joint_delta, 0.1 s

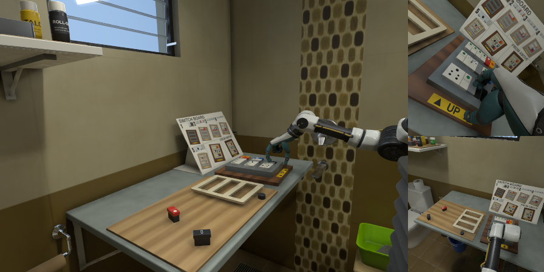R joints 18 38 90 36 -67 3, 527 -457 69, 5 0 -100, 100 -5 5, 58, tips 15 10 125, 24 82 125, 6 84 125, -10 40 66, -22 40 59. Torso joints 365. Base. Camera 276 628 393, 50 -85 -18, -87 -50 -4

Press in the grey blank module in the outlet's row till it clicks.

R508490484493479490501t500500500i500500501m500500500r500500500l500500500 B500500500
